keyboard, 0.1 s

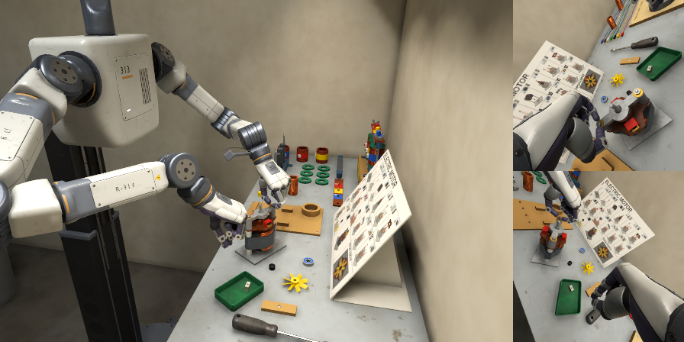R -68 466 680, -2 100 -1, 96 2 29, 0, tips 13 38 123, 19 48 125, 7 44 68, -10 41 61, -21 40 55. L 44 513 929, 4 100 7, -62 -3 78, 5, tips 18 -32 106, 19 -59 108, 6 -45 62, -10 -42 56, -22 -42 51. Base. Camera 644, 0 39 92, 100 1 0

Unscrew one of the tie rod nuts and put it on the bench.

L> e11 x5 thumb -1 -2 0 index 0 2 0 middle 0 1 6 ring 0 1 5 little 0 2 5
